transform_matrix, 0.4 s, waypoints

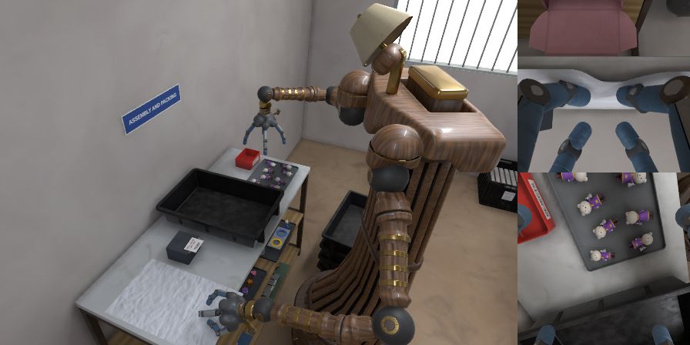R 455 -541 1068, 0 0 -100, 0 100 0, 195, tips 0 -110 179, 109 0 179, 0 109 179, -109 0 179. L 691 358 833, 73 -35 -59, -7 82 -57, 48, tips 0 33 178, 32 -2 178, 0 -35 179, -34 0 179. Base. Camera 521 1163 2067, -2 -82 -58, -100 2 0
right matrix: -1.000 -0.005 0.002 0.455 -0.005 1.000 -0.001 -0.541 -0.002 -0.001 -1.000 1.068; gripper: 0.195; thumb: 0.000 -0.110 0.179; index: 0.109 0.000 0.179; middle: 0.000 0.109 0.179; ring: -0.109 0.000 0.179
left matrix: -0.683 -0.068 0.728 0.691 -0.458 0.816 -0.353 0.358 -0.570 -0.574 -0.588 0.833; gripper: 0.048; thumb: 0.000 0.033 0.178; index: 0.032 -0.002 0.178; middle: 0.000 -0.035 0.179; ring: -0.034 0.000 0.179
base: 0.000 0.000 0.000

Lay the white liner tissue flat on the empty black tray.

right matrix: -1.000 -0.008 0.002 0.456 -0.008 1.000 0.014 -0.541 -0.002 0.014 -1.000 1.068
left matrix: -0.686 -0.069 0.725 0.687 -0.454 0.818 -0.352 0.361 -0.569 -0.571 -0.592 0.829; gripper: 0.055; thumb: 0.000 0.039 0.180; index: 0.040 0.005 0.180
